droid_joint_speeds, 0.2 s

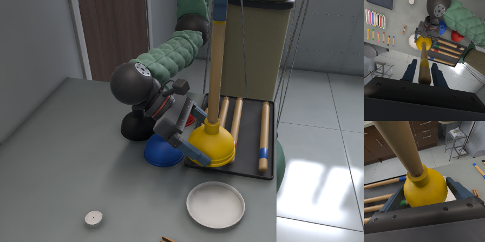R joints 25 -7 2 80 47 -101 100, 828 -13 142, -3 80 -59, 100 4 0, 106. L joints 76 22 -70 91 76 -104 163, 825 -9 436, 0 0 -100, -99 -14 0, 37. Torso joints 900. Camera 1382 82 632, -76 -22 -61, -27 96 0

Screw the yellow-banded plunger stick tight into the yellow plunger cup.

[0.00, 0.00, 0.00, 0.00, 0.00, 0.00, 0.00, 0.13, -0.02, -0.01, 0.02, 0.01, -0.06, -0.01, 0.35, 0.66, 0.000]
